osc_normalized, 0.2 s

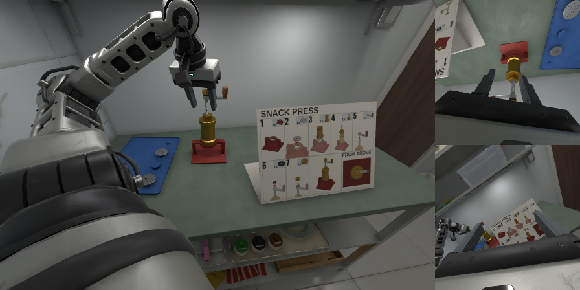R 407 -124 1218, 68 73 -7, 68 -66 -31, 110. L 347 427 1062, 31 16 -94, -49 87 -1, 52. Base. Head 50 36. Camera 96 67 1232, 52 62 -59, 76 -64 0

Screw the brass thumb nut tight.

[0.000, 0.000, 0.000, 0.000, 0.000, 0.000, -1.00, -0.006, -0.018, 0.004, 0.007, -0.014, 0.014, 0.05, 0.000, 0.000, 0.000, 0.000, 0.000]
